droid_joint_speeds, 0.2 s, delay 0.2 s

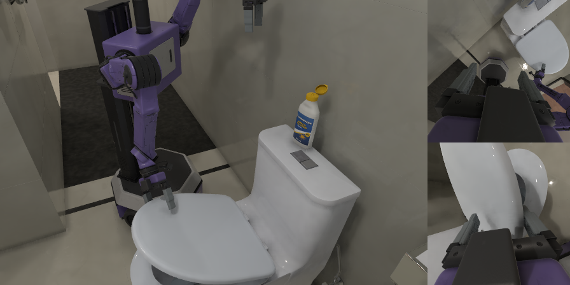R joints 120 29 -20 132 -16 66 44, 343 -467 586, 50 -43 -75, -83 -2 -55, 94. L joints 154 -7 35 51 31 -121 70, 509 19 1118, 10 -4 -99, -6 -100 4, 94. Torso joints 555. Camera 784 -1075 1428, -29 74 -60, 93 37 1

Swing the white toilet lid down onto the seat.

[-0.58, 0.35, 0.28, -0.46, -0.53, 0.07, 0.31, 0.00, 0.09, 0.09, -0.01, 0.42, -0.54, 1.16, -0.73, 0.00, -0.001]
